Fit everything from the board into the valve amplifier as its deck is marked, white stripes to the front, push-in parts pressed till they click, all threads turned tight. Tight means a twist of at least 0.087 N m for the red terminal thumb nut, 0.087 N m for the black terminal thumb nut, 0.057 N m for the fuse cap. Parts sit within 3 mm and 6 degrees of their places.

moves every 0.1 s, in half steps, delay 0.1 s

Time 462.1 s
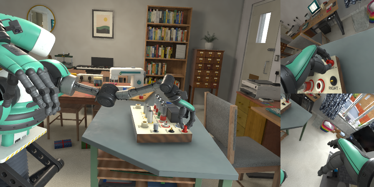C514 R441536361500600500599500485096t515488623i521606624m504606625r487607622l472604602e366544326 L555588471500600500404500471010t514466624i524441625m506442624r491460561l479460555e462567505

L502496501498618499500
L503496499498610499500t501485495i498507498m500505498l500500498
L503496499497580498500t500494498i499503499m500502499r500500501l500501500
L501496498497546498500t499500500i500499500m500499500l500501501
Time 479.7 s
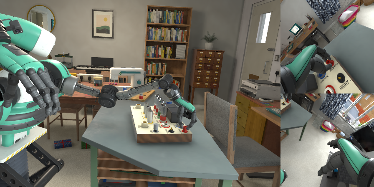C514 R441536361500600500599500485096t515488623i521606624m504606625r487607622l472604602e366544326 L555588471500600501401500517010t516467624i524442625m506442625r490459558l478460553e461569512

L502496501498570499500t499484494m500507497
L502496501498558499500t499492498i499504499m500503499
L502494501498540499500t499500500i499500500m500499500r500501500l500500501
L500496500498524499500t498501500i500499500m500498500
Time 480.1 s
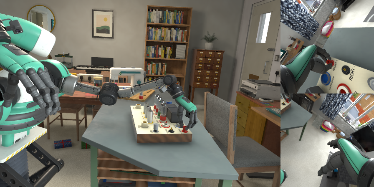C514 R441536361500600500599500485096t515488623i521606624m504606625r487607622l472604602e366544326 L556588471500600501420500560010t519467624i524441625m506442625r490458557l478459551e462566513

L500496500500512500500t497501500i500499500m500498500
L500498500500500500500t497501499i500498499m500497500
L500498500499488502500t498501499m500497500
L499500502499456502500t499501499
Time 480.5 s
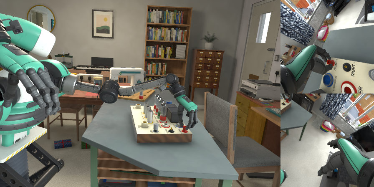C514 R441536361500600500599500485096t515488623i521606624m504606625r487607622l472604602e366544326 L556588471500600500427500568015t518470624i524439625m506440625r490459557l478459552e463563512

L499502502502418501500
L498502499502394501500i500499500m500499500r500500501
L498500499502384501500t499499501i500498501m500498501r500500503l501501502
L499500497502382501500t498497501i500502501m501503501r500501509l501502507
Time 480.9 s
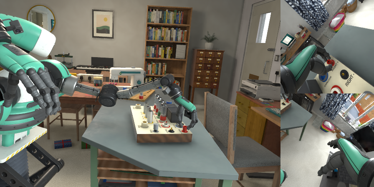C514 R441536361500600500599500485096t515488623i521606624m504606625r487607622l472604602e366544326 L556588471499600500403499523018t517471623i524438624m506438625r490459557l478459552e462569513

L499498497502380501500
L497498498503406499500t499501500i500505500m500505500
L497498498503454499500t501498499i500501499m500501499
Lt501491498i499503499m500504498r500499499l500500499
